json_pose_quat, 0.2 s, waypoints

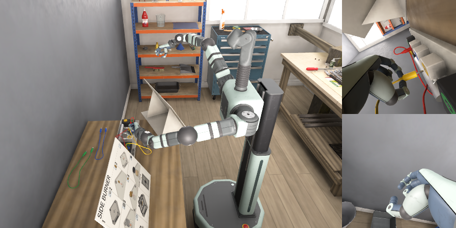R 492 -623 1180, 33 25 -91, 90 -37 22, 11, tips 15 23 91, 15 56 92, 5 37 62, -9 33 55. L 688 -21 952, 87 -30 -39, 23 95 -22, 1, tips 14 -28 91, 18 -45 92, 6 -38 52, -9 -36 47. Base. Camera 460 1159 1839, -2 -83 -55, -100 3 -1
{"right": {"position": [0.492, -0.623, 1.180], "rotation": [0.009, -0.801, -0.561, -0.210], "gripper": 0.011, "thumb": [0.015, 0.023, 0.091], "index": [0.015, 0.056, 0.092], "middle": [0.005, 0.037, 0.062], "ring": [-0.009, 0.033, 0.055]}, "left": {"position": [0.688, -0.021, 0.952], "rotation": [0.531, 0.039, 0.832, -0.156], "gripper": 0.001, "thumb": [0.014, -0.028, 0.091], "index": [0.018, -0.045, 0.092], "middle": [0.006, -0.038, 0.052], "ring": [-0.009, -0.036, 0.047]}, "base": [0.000, 0.000, 0.000]}

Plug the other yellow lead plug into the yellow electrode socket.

{"right": {"thumb": [0.015, 0.023, 0.090]}, "left": {"position": [0.688, -0.022, 0.946], "rotation": [0.530, 0.037, 0.832, -0.159], "thumb": [0.015, -0.035, 0.088], "index": [0.018, -0.038, 0.088], "middle": [0.006, -0.037, 0.053]}}
